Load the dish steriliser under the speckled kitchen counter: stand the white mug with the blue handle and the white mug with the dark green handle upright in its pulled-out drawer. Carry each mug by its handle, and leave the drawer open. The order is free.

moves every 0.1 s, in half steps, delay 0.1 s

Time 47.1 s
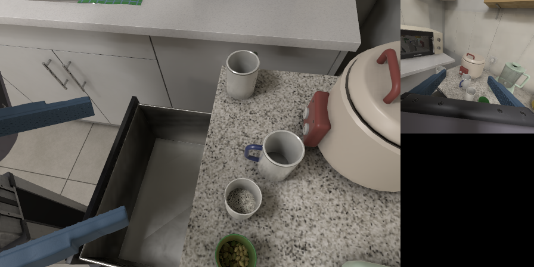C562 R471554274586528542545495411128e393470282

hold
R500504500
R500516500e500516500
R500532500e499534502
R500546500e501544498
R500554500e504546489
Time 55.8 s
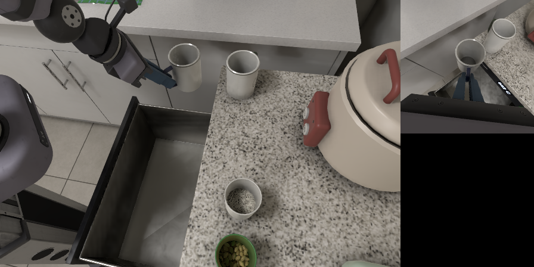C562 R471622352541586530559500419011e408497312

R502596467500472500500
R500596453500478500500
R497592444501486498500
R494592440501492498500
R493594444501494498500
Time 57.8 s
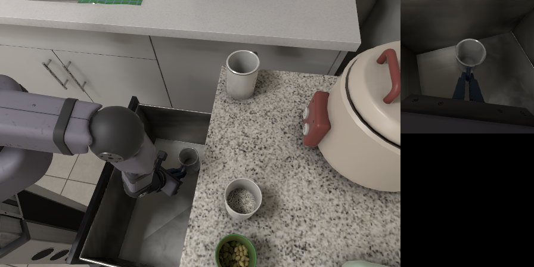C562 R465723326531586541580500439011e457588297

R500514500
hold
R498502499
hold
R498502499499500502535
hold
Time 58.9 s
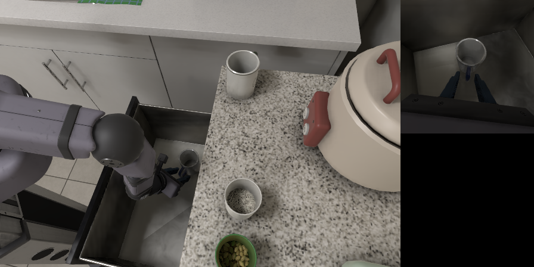C562 R465726326531586541580500440046e456590296

R500500500
R498496499
R496472494
R496444488501500498500
R493422483
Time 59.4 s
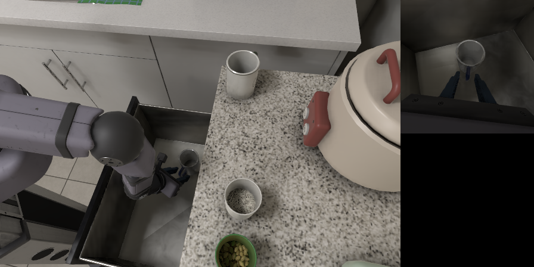C562 R464720325532586541580500439046e458584295

R490410481501500503500
R489400483502498507500
R490394488504498508500
R492392493505498508500
R494392498507496509500
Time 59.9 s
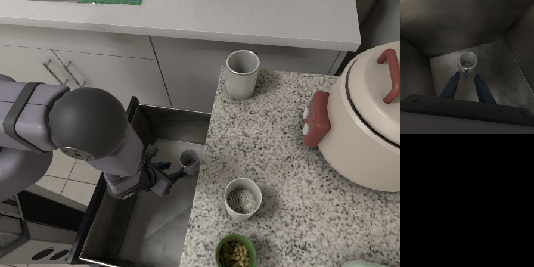C562 R462696321528586543580504440046e459563289

R501392503505496508500
R507394509505496508500
R514394516504496506500
R518396519502494505500
R523396523
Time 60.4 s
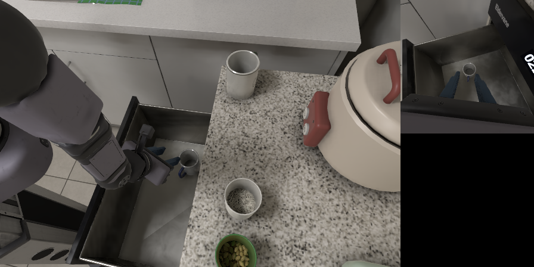C562 R464667323521586547581511443046e450533289

R528398523502496501500
R527400525
R529404525
R535406527501498498500
R537408526
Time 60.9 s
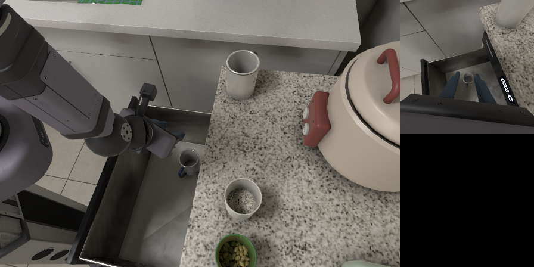C562 R472637330520585548583511446046e428506298

R541408528499500497500
R545410529499500497500
R548412532497500497500
R552414532496500499500
R558416534496502499500
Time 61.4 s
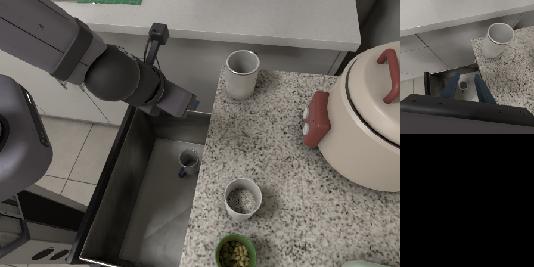C562 R484613338522586546584507446046e414498302

R562420535494502498500
R569428540494502500500
R574436544494504500500
R578450549492504499500
R581464553491504501500
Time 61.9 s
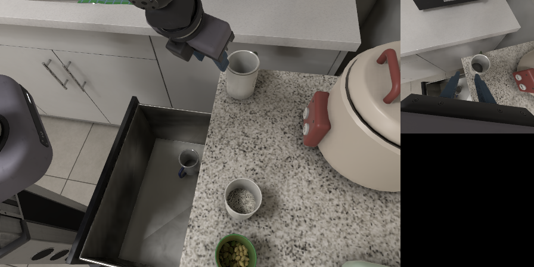C562 R501595347523589540583504444046e416499305

R577480551493504502500
R570492547496504501500
R558500540497504497500
R547508534497502497500
R535518526
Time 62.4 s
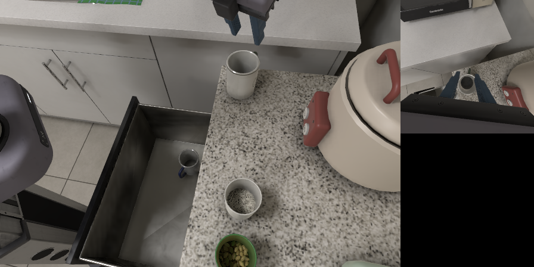C562 R520593360523591533581501441046e432511315

R525524520499502497500
R513516511
hold
hold
hold
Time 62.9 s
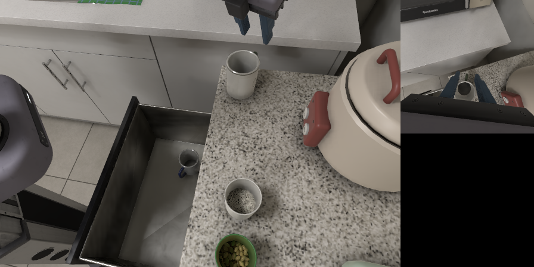C562 R523596363524591532580500441046e435514317

R505528504500502500500
R509554510
R510566512500502500500
R511560510500502500500
R505552508
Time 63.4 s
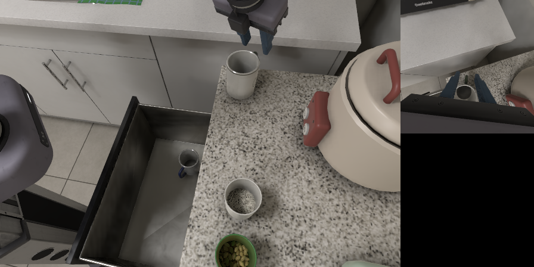C562 R525607365525591532580500440046e438518318

R505544508
R506538506
R504532506
R503518503
hold
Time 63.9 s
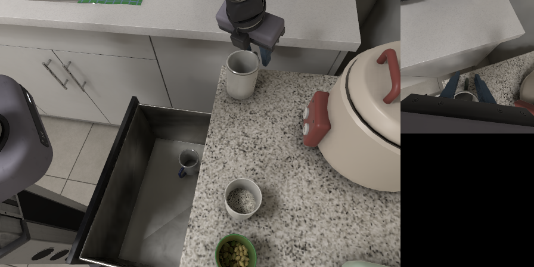C562 R527618367525592532579500439046e442524320

hold
hold
R498500499500500500460
R500500500500500500460
R500500500500500500463
hold
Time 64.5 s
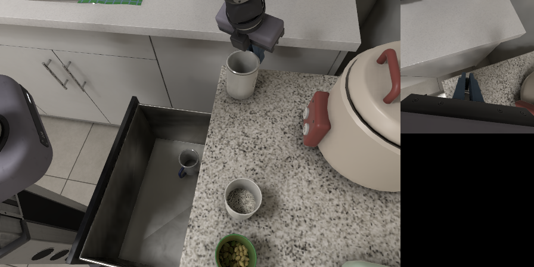C562 R527618366525591532579500439011e442524320

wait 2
R500488500
R500468500
R500448500500502500500
R497440497
R491446495500504500500
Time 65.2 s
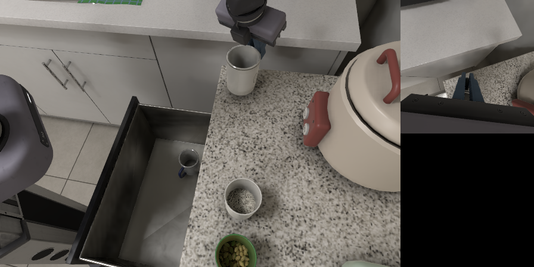C562 R527612366525591532579500439011e441522320

R484454490500508500500
R483468489499508502500
hold
hold
hold
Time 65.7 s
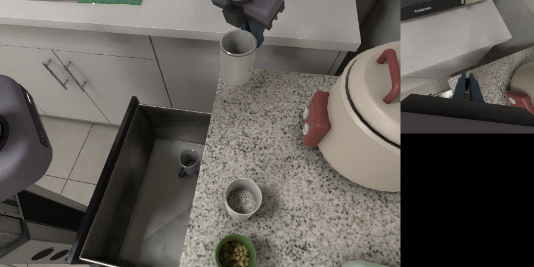C562 R524602365526591531576500435011e436516318

hold
R473494486498510499500
R445492469498520499500
R423500455498526499500
R415516448499526502500
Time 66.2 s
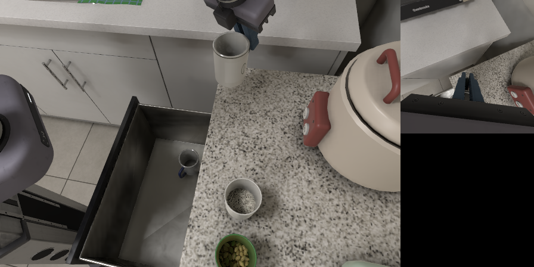C562 R517601361530591528569499428011e427507315

R415534446499526504500
R418546445499524504500
R420556444499522502500
R425562443499522502500
R430570447499522502500
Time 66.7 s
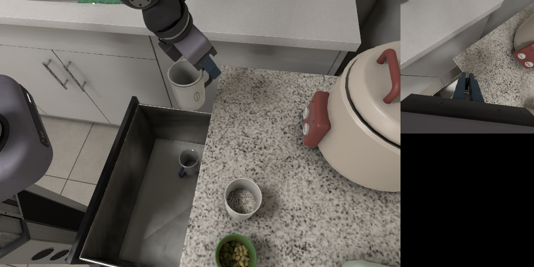C562 R495613346536591521551500414011e414499311

R435576451499522504500
R441580451497520503500
R450584446493516502500
R460586441489508500500
R466588435488502498500
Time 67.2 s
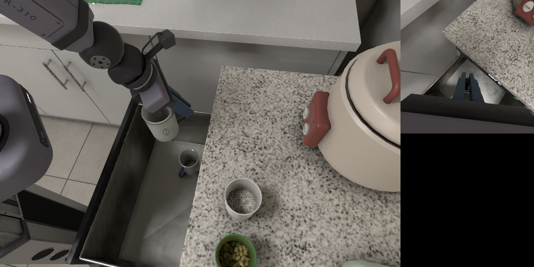C562 R480632335538591514536499407011e417501312

R470592436490494498500
R469592444492488499500
R468594454497484501500
R465594462501482503500
R470596466507484505500
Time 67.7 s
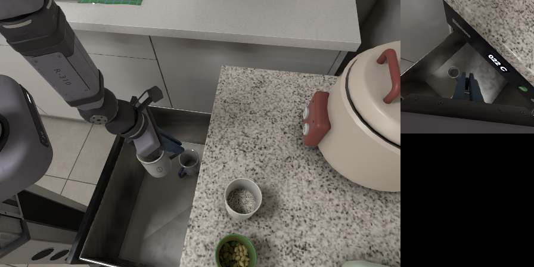C562 R472657320539591510542492410011e438516312

R476598466509488505500
R484598462509492505500
R490598462508496503500
R500600466504502501500
R506602470501506503500
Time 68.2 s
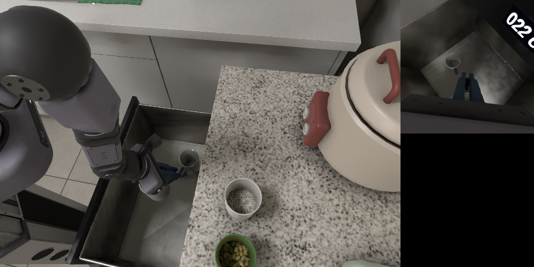C562 R466687309536591521551500414011e457551292

R513600477499508502500
R512596483497508501500
R510584489497506501500
R505570493497504501500
R501556496497504501500
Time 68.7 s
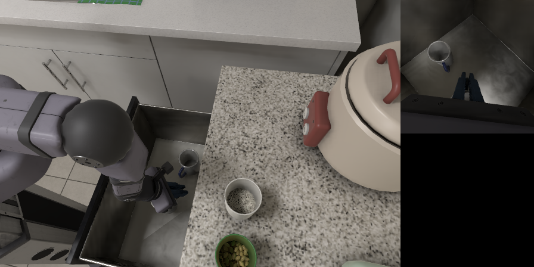C562 R469711305537591520547500412011e459571289

R498544499
R500534500
R498528499
R498516499
hold
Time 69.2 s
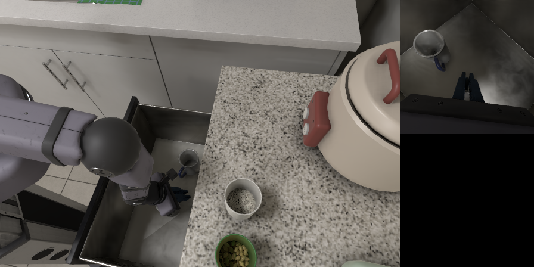C562 R469723304537591518545500411011e457583290

hold
R498504499500500500540
R498504499500500500540
R500500500500500500529
hold
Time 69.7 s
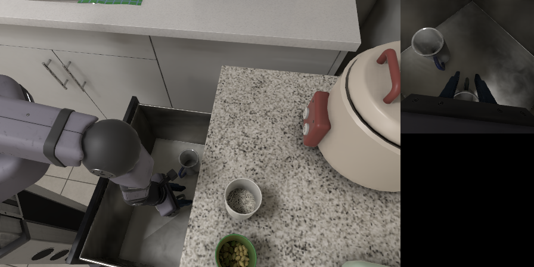C562 R469724304537591518545500411051e457584290

hold
hold
R500496500
R498474499
R495448496
R494424494
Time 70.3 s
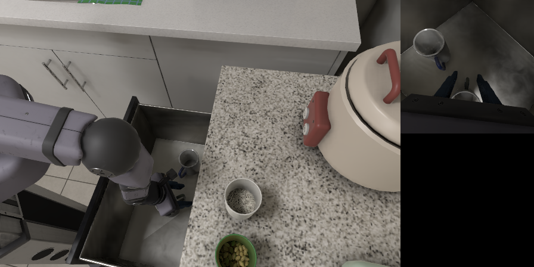C562 R469721304536591518545500411060e458581290

R496410494501500498500
R499400496
R499396496501500498500
R501394496501500496500
R503396499501500496500
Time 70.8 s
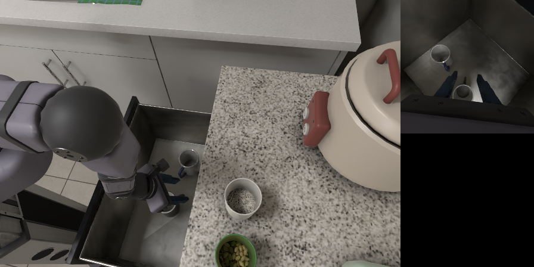C562 R468697303538591518545499411060e458558287

R504400499501500496500
R504408499
R503420499499500496500
R503432499
R502442501501498498500
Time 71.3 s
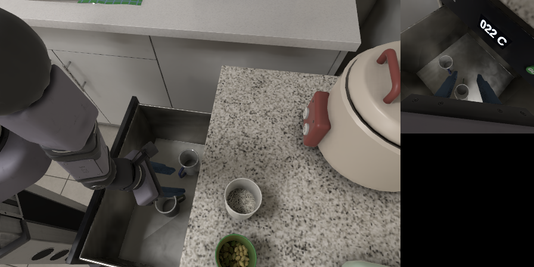C562 R469671302541589518545498411060e450532288

R502450501501498498500
R500470500501500498500
hold
hold
hold
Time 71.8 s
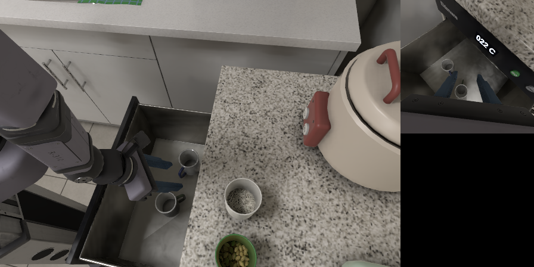C562 R469661302542589519545497411060e443522288

hold
hold
hold
hold
hold
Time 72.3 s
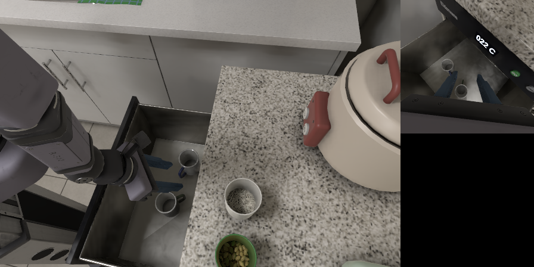C562 R469661302542589519545497411060e443522288

hold
hold
hold
hold
hold
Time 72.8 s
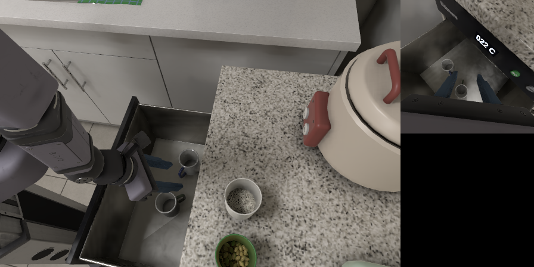C562 R469661302542589519545497411060e443522288

done
